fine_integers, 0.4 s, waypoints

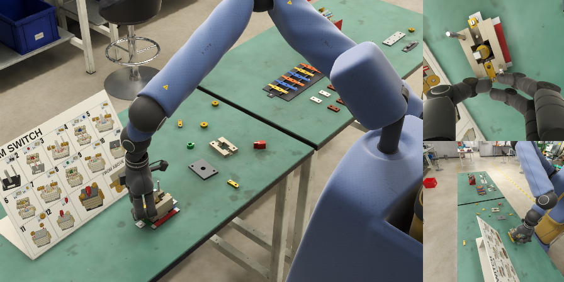R 603 256 50, 6 1 -100, -94 33 -5, 0, tips 0 -14 159, 15 14 162, -15 4 158. Base. Camera -404 939 1236, 57 -54 -62, -69 -72 0
60284,25589,4997,-17901,25183,-427,13,0,-1368,15946,1517,1403,16160,-1517,387,15771,0,0,0

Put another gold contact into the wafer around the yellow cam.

60267,26033,5285,-17901,25181,-431,321,0,-1591,15961,1517,1498,16158,-1517,587,15771,-2,-2,2
